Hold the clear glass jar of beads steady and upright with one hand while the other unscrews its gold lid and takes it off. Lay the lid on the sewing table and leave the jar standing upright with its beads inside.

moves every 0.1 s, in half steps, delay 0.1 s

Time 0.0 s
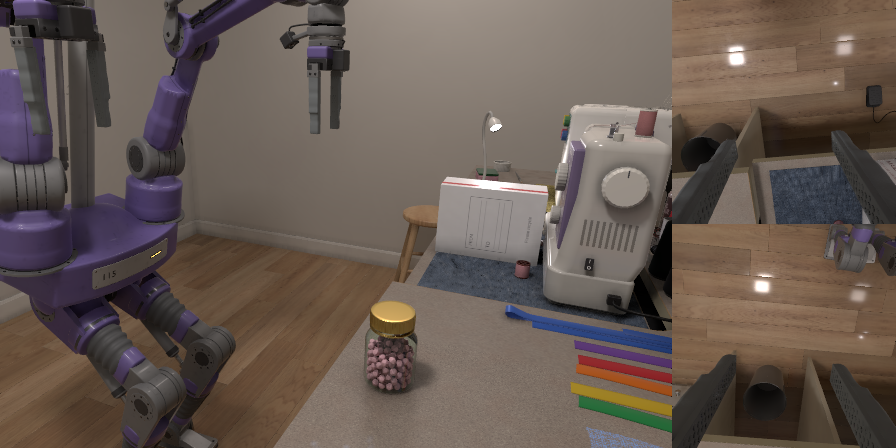C518 R412520403500600500540500592080e351472483 L493527473500600500540500592080e415483536

hold
R514510493493492497500
R539524483482480495500
R564538470468464493500
R585548458455450492500
R595554454449442494500
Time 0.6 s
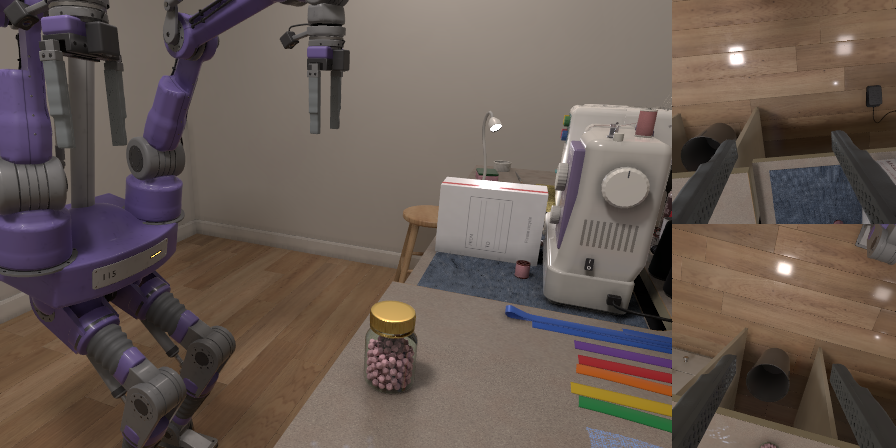C518 R422526398505599484522515597080e349472483 L493527473500600500540500592080e415483536

R596552456445440494500
R594548457443442495500
R591546459444444497500
R589544460441444499500
R586540462440446501500
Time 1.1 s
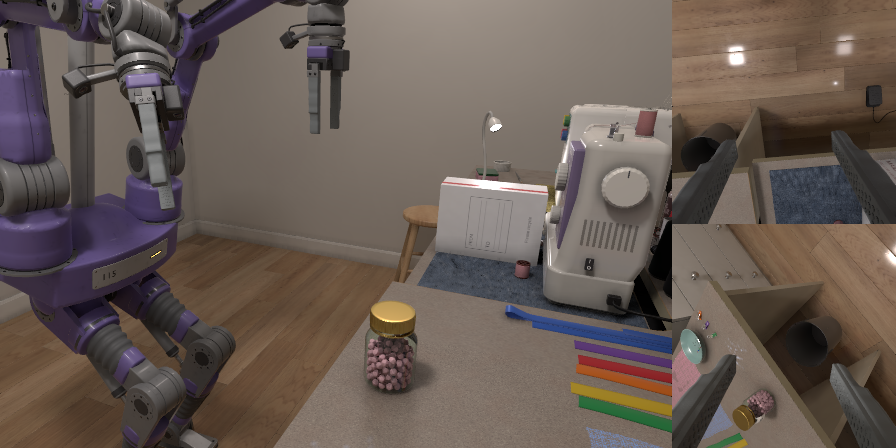C518 R447539386527580446474560576080e347472481 L493527473500600500540500592080e415483536

R584536466439448503500
R580536469439448506500
R579536470438450509500
R576534472438452512500
R572532477437454514500
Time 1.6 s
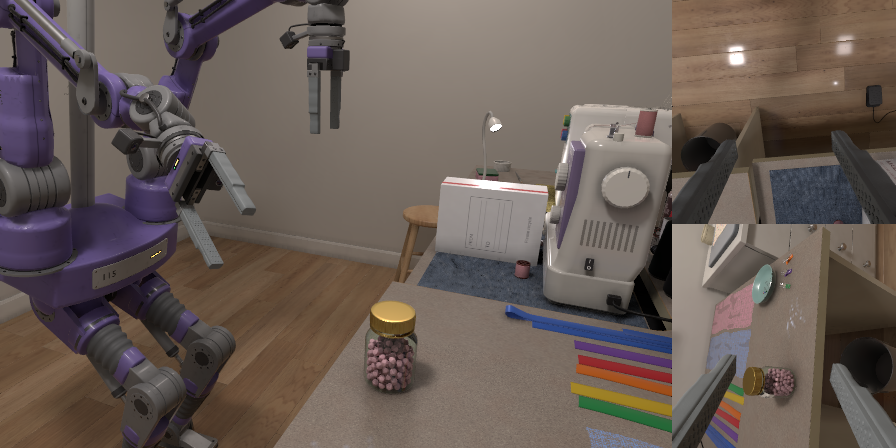C518 R469549378554546430447584514080e357473474 L493527473500600500540500592080e415483536

R567530478438454519500
R564530480440454522500
R562530481439456525500
R560530485441456527500
R557532487443456530500
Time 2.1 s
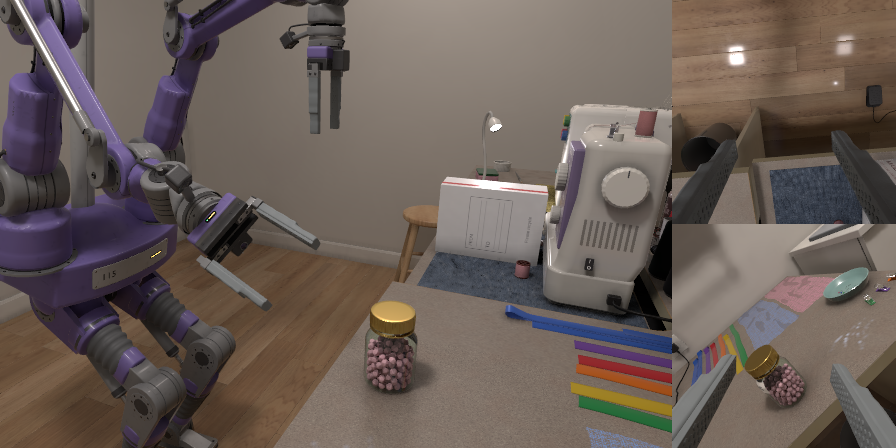C518 R487557372577520439441560446080e376480460 L493527473500600500540500592080e414483536

R554532490446456535500
R550532492447458539500
R542528490453462535500
R531522493466468528500
R517514496479480519500
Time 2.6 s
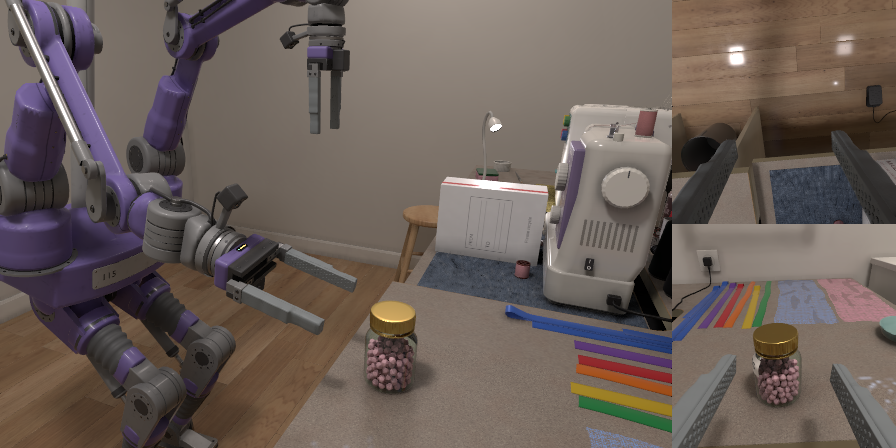C518 R500565369589523461459508409080e385489449 L493527473500600500540500592080e415483536

R506504498491492508500
R503500501
hold
hold
R510506498
R524518493
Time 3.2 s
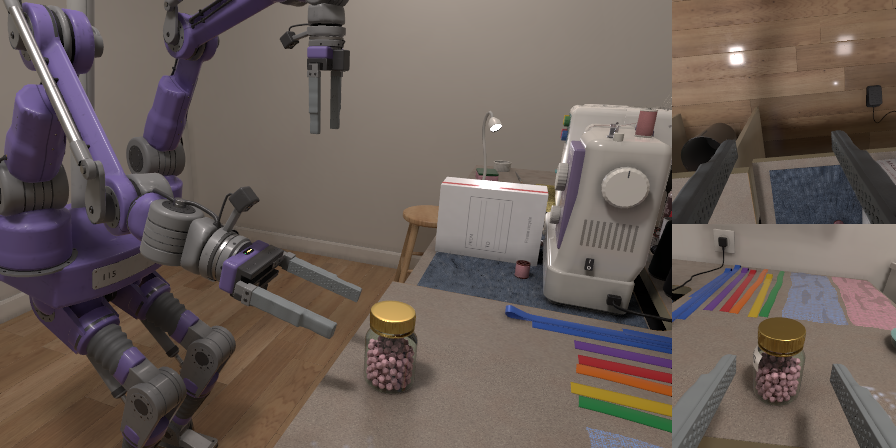C518 R501567369590526465464500407080e386490447 L493527473500600500540500592080e415483536

R544532486
R560542481500498500500
R563542478
R554534482500500500492
R543522488
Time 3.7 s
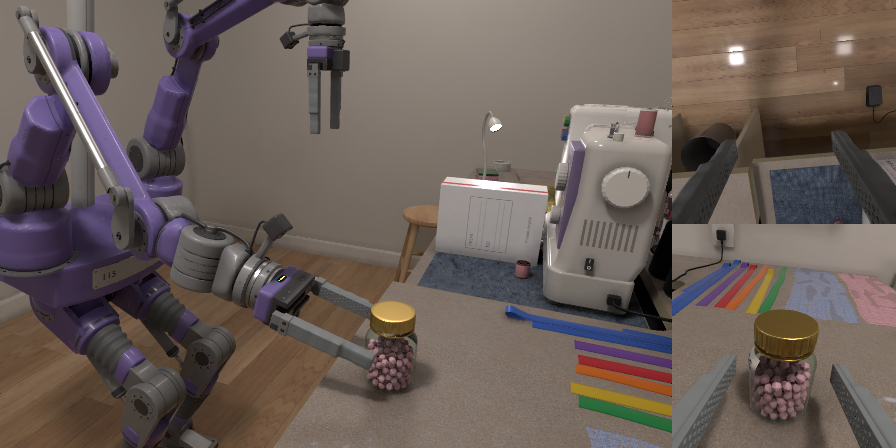C518 R513575365590526466465500406080e395500441 L493527473500600500540500592080e415483536

R532514490
R519510492
hold
hold
R500500500500500500460
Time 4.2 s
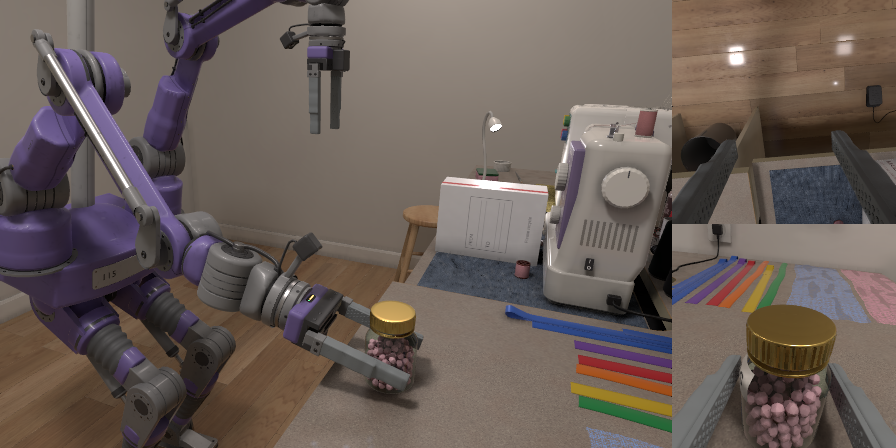C518 R521579363590526466465500406072e399506439 L493527473500600500540500592080e415483536

R500500500500500500460
R500500500500500500460
R500500500500500500490
R500500500500500500490
R500494500500500500490
R500486500
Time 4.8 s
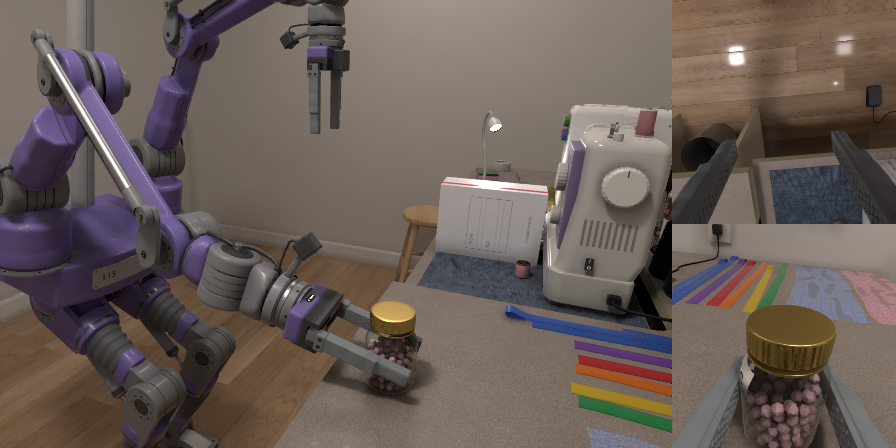C518 R521579363590526466465500406058e399506439 L493527473500600500540500592080e415483536

R500476500
R498472501
R498476501
hold
hold
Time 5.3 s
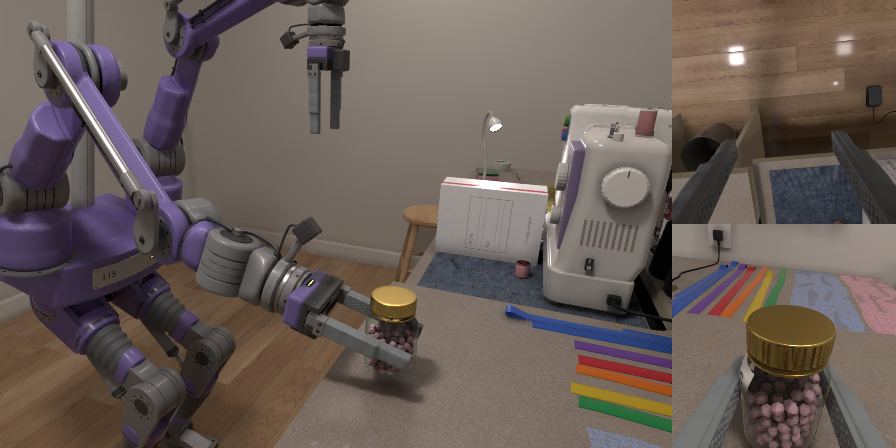C518 R521573363590526466465500406058e397503440 L493527473500600500540500592080e415483536

R498500504 L499502498500504500500
R486500519500498500500 L494506485500524500500
R472500541500496500500 L487512467500548500500
R457498564500494500500 L483520451498576501500
R446498581500492500500 L478526440498594501500
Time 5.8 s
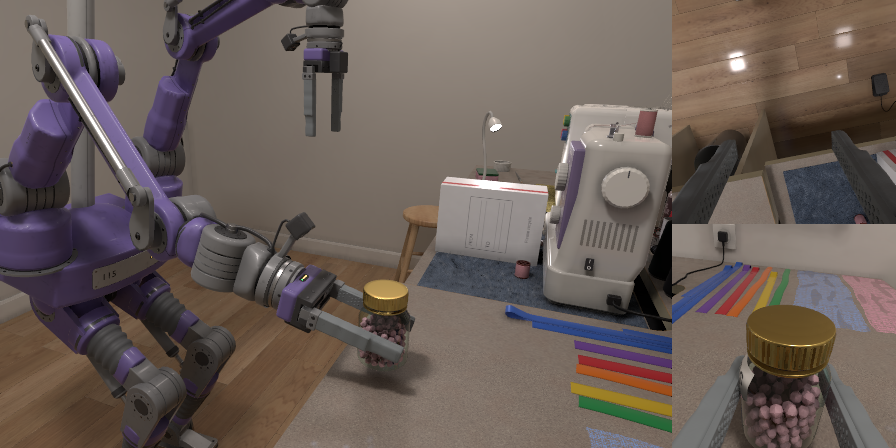C518 R518573367591526467466500406058e396501442 L492529470500600500555500583080e415484535

R442500589500492500500 L477528435498602501500
R439500588500492500500 L477528435497606499500
R439500588500492500500 L478528437497606499500
R441498590501492502500 L478526440499604498500
R442500589501492502500 L480524443499604498500
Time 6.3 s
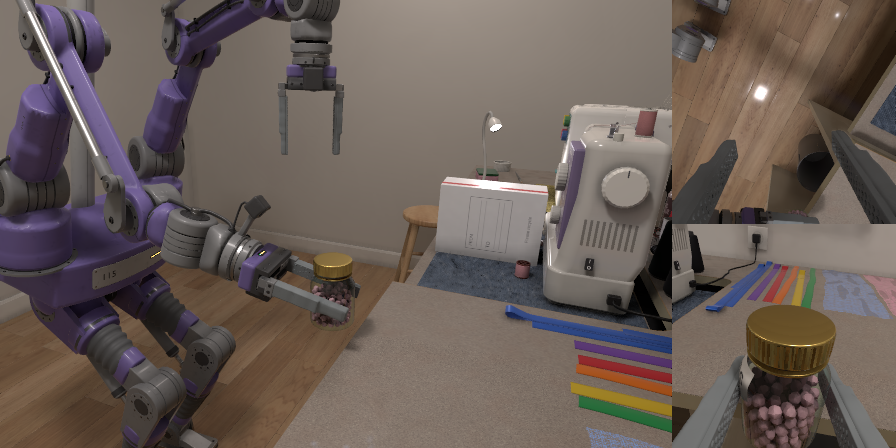C518 R502573390593525473472500404058e387489451 L486536453499600499600501505080e416488527

R441500587500492500500 L481524445499606498500
R441500587500490500500 L482522446499606498500
R443500586500492500500 L481522448499606498500
R452500572500494500500 L482522449500606500500
R464498554500494500500 L484520453500604500500
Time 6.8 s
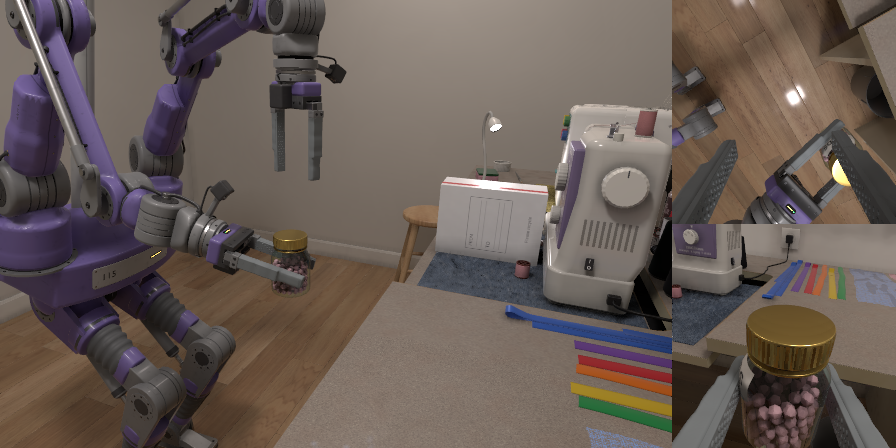C518 R487573413594526480479500402058e378481460 L481542438500600499560500420080e418493519

R481500528 L485520454500604500500
L485518457499606498500
L484516460499606498500
L488516465500602500500
L489514471500586500500
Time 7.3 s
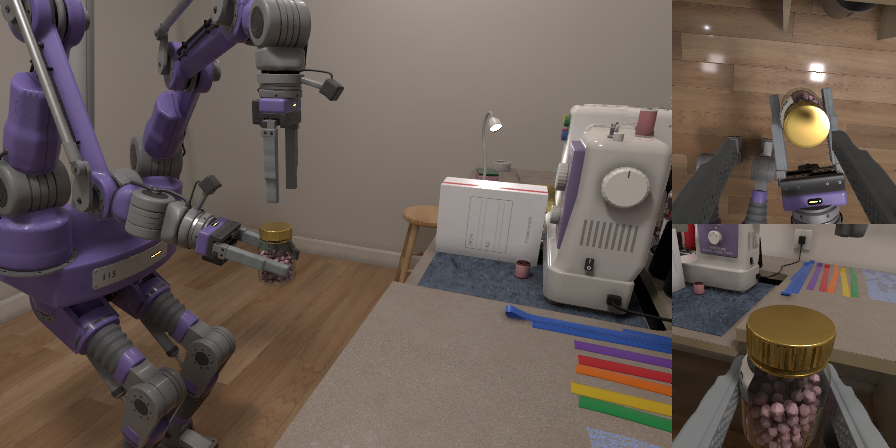C518 R482573420595526482482500402058e375480462 L476548426500600500468500405080e419501510

L492510478500564500500
L496504488500534500500
L501502497500512500500
L500500500
hold
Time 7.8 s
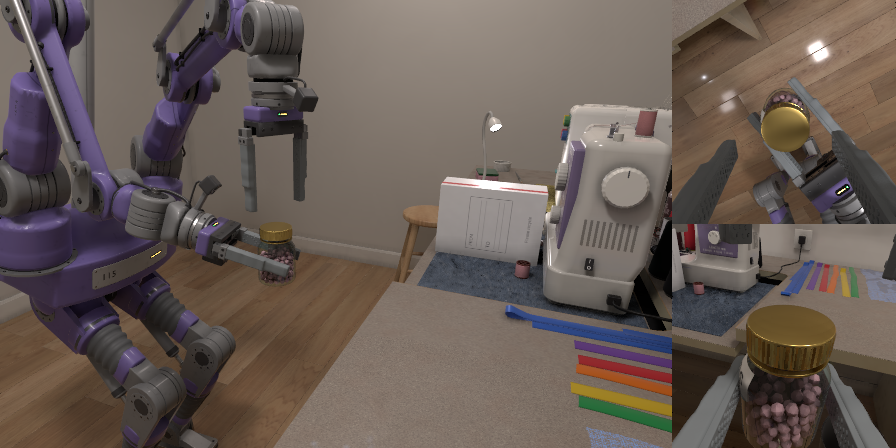C518 R482573420595526482482500402058e375480462 L475550422500600501427500432080e420505506

L498502501500498500494
L500520500
L498540501500500500488
L498548501
L500544500
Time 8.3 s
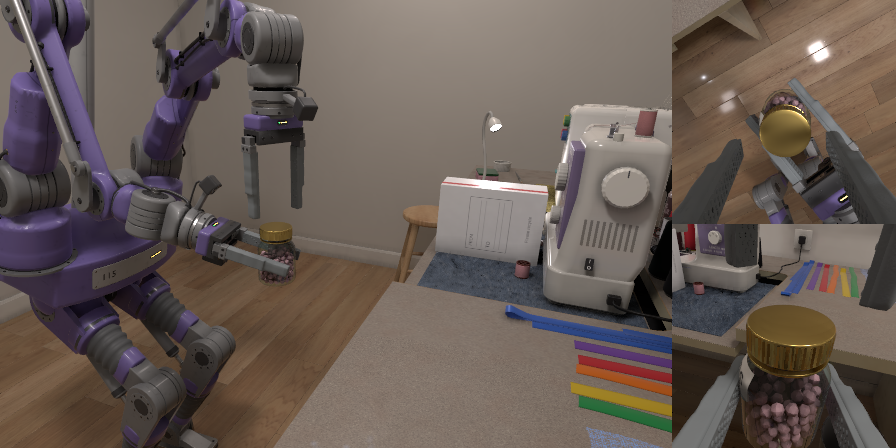C518 R482573420595526482482500402058e375480462 L475554422500600500427500431068e419503507

L500530500
L500516500500500500460
L500506500500500500460
L500500500500500500460
L500500500500500500490
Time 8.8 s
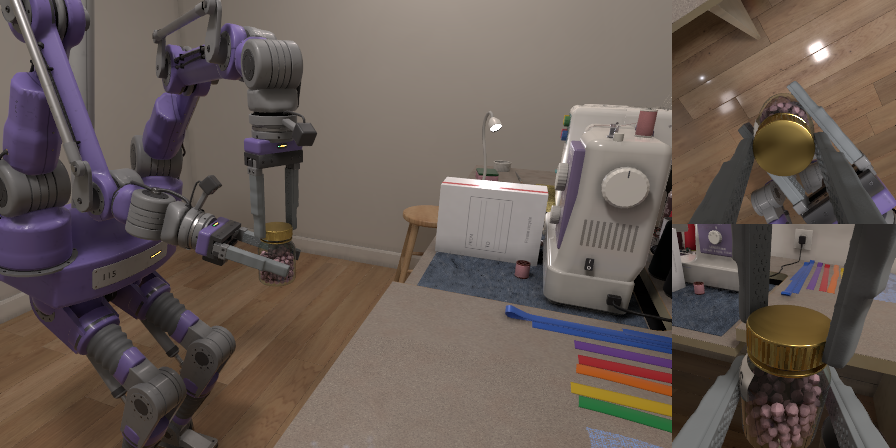C518 R482573420595526482482500402058e375480462 L474561422500600500427500432049e419502509

L500500500500496500490
L500500500500472500490
L500500500500442500500
L500500500500412500500
R499498498 L500500500500394500500
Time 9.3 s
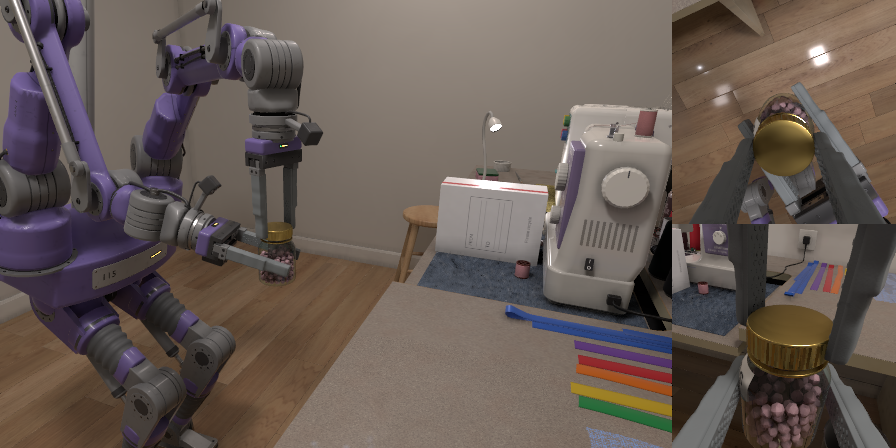C518 R482573421595526484484500401058e376480462 L474561422500600500441500419049e419502509

R499498498500506500500 L500500500500388500500
L500500500500390500500
L500500500500392500500
L500500500502392499500
L501500502502392499500
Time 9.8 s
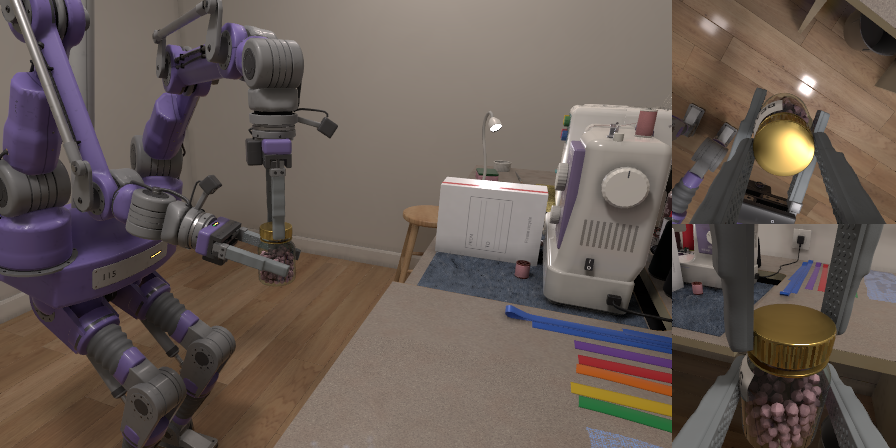C518 R482573420595526482481500402058e375479462 L474561422500600500535500406049e419502509

L501500502500392500500
L501500502500390500500
L500500500502390499500
L500500500502392499500
L500500500502392499500
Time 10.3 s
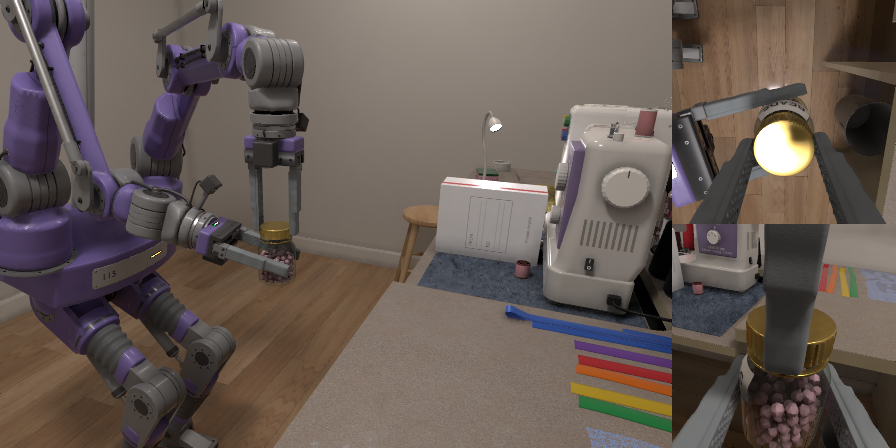C518 R482573420595526482481500402058e375480462 L474561422500600500598500479049e419502509

L501500502500392500500
L501500502500392500500
L501500502500390500500
L500500500502390499500
L500500500503392501500
